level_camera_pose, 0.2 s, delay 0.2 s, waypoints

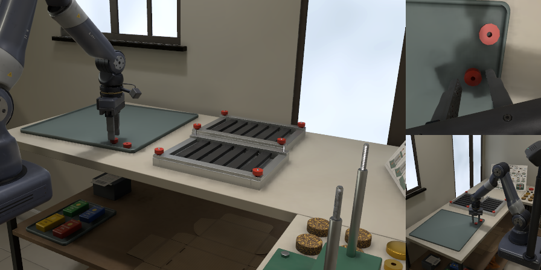R -272 406 1249, -1 100 -1, -10 -1 -99, 38. Base. Camera 445, 0 31 95, 100 -1 0
R432602562499600499490499401038 B500500500

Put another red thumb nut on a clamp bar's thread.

R432606562499600500489500401038
